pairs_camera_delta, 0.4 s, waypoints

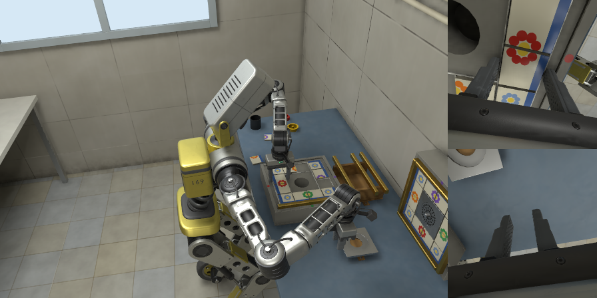R 374 303 1200, 7 79 61, 11 60 -79, 28. L 237 123 1565, 8 79 61, -99 13 -5, 62. Base. Camera 1161, -8 -79 -61

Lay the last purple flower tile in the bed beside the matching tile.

R: position x=+0 y=+0 z=+0 rotation rx=-0.2 ry=-0.3 rz=-0.3 | L: position x=-1 y=-16 z=+2 rotation rx=-0.3 ry=-0.6 rz=+0.1 grip=+8 | base forward=+0 left=+0 turn_left=+0.0
